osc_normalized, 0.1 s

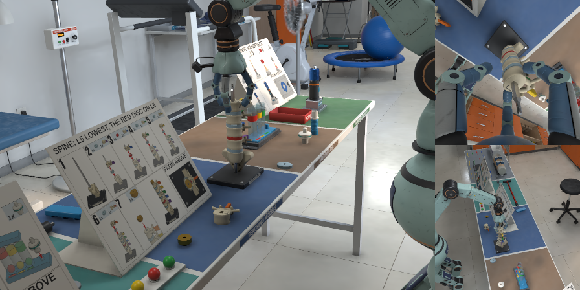R 520 -43 230, 1 -7 -100, 22 -97 7, 58, tips 0 -37 147, 32 19 147, -32 18 147. Base. Camera -124 1202 590, 46 -83 -32, -88 -47 -5

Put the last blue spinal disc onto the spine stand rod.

[-0.009, 0.032, 0.061, 0.000, 0.000, -0.007, 0.00, 0.000, 0.000, 0.000, 0.000, 0.000, 0.000, 0.000, 0.000, 0.000, 0.000, 0.000, 0.000]
